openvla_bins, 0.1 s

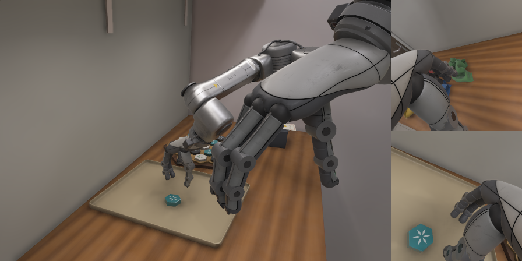R -51 137 915, -4 93 36, -72 -27 64, 49, tips 13 18 134, 26 84 136, 6 83 135, -10 43 71. L 85 51 333, -4 93 36, 95 -8 31, 104, tips 9 10 133, 25 -112 135, 6 -113 135, -11 -113 131. Base. Camera 514, 4 -93 -36

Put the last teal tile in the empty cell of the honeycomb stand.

125 133 120 128 123 126 122 128 128 128 128 128 128 128 128 128 128 128 128 128 128 128 128 128 128 255 128 128 128 128 128 128 128 128 128 128 128 128 128 128 128
